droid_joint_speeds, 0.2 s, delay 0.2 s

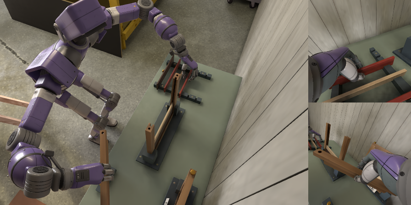R joints 67 81 6 74 112 -88 -29, 473 -500 1028, 14 31 -94, 89 39 26, 18, tips 16 29 125, 22 62 126, 4 62 125, -13 64 121. L joints 115 56 -93 92 76 -35 41, 634 195 792, 1 -35 -93, -99 11 -5, 19, tips 15 -30 125, 21 -63 125, 4 -64 125, -13 -64 122. Torso joints 288. Base. Camera 713 -639 1818, -17 50 -85, 95 32 0

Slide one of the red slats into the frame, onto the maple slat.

[0.00, 0.00, 0.00, 0.00, 0.00, 0.00, 0.00, 0.97, 0.000, 0.000, 0.000, 0.000, 0.000, 0.000, 0.000, 0.000, 0.000, 0.000, 0.000, 0.000, 0.00, 0.00, 0.00, 0.00, 0.00, 0.00, 0.00, 1.00, 0.000, 0.000, 0.000, 0.000, 0.016, -0.004, 0.000, 0.008, -0.003, 0.000, 0.000, 0.000, 0.000, 0.000, 0.000, 0.00]
